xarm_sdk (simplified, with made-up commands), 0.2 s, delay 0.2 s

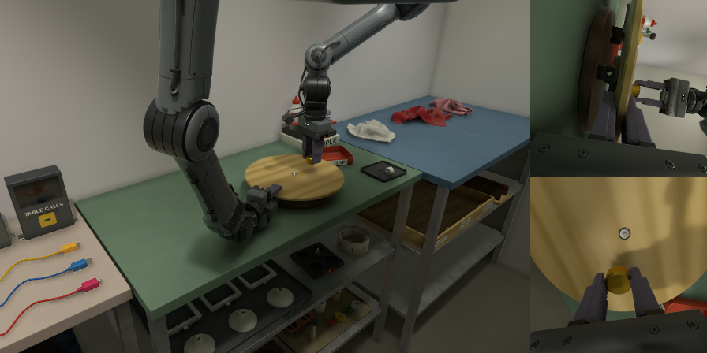R 353 -140 107, 0 0 -100, 99 16 0, 33. L 290 11 52, 60 -80 -3, 2 -3 100, 14. Base. Camera -534 423 569, 81 -37 -45, -42 -91 1
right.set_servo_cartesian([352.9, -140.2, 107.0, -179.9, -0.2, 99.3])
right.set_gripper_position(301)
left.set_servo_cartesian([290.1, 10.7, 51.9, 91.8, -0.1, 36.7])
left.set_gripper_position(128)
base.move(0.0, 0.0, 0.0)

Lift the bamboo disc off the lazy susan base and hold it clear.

right.set_servo_cartesian([344.0, -183.4, 105.7, -179.8, -0.1, 69.8])
right.set_gripper_position(0)
left.set_servo_cartesian([290.3, 10.4, 51.7, 92.0, -0.2, 36.7])
left.set_gripper_position(0)
